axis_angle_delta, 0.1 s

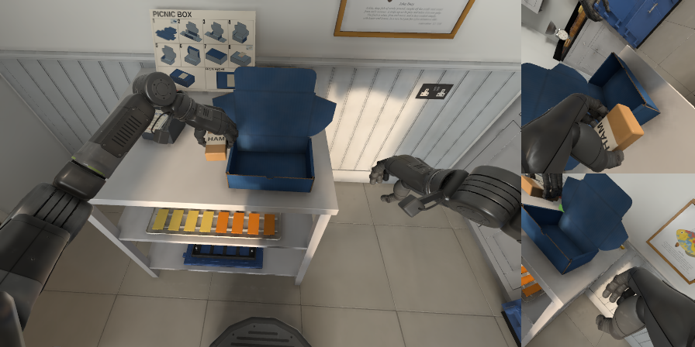R 417 -262 1001, 20 7 -98, 93 30 21, 29, tips 15 25 124, 21 69 125, 4 69 125, -12 69 122, -27 72 109. L 564 148 986, 25 2 -97, -7 100 0, 51, tips 15 -11 124, 21 -77 125, 4 -77 125, -13 -77 122, -28 -90 109. Base. Head 3 51. Camera 68 3 1474, 63 3 -78, 5 -100 0

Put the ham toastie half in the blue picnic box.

right position: 0.0 0.0 0.0; gripper: 2.9; thumb: -0.1 0.1 0.0; index: 0.0 0.0 0.0; middle: 0.0 0.0 0.0; little: 0.0 0.0 0.0
left position: 1.0 -6.4 0.1; rotation: 0.04 -0.15 -0.99 3.0; gripper: 3.6; thumb: 0.0 -1.9 -0.2; index: 0.1 1.0 -0.1; middle: 0.0 0.5 -0.1; ring: 0.0 0.3 -0.1; little: 0.0 0.0 0.0
base: 0.0 0.0 0.0
